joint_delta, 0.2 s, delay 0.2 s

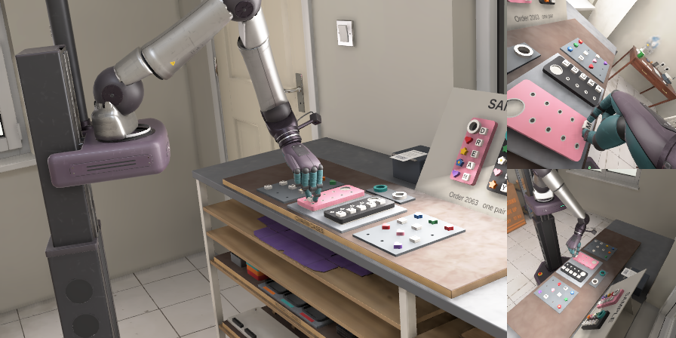R joints 14 59 33 109 88 -63 -26, 495 -7 64, 0 0 -100, 34 -94 0, 6, tips 15 32 124, 15 61 126, 7 45 63, -10 42 56, -22 42 51. Torso joints 832. Base. Camera 145 -1604 639, 12 95 -29, 98 -16 -10

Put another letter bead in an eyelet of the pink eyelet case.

R497510495492495502502494t501509497i501491497m500500500r500500500l500500500 B500500500
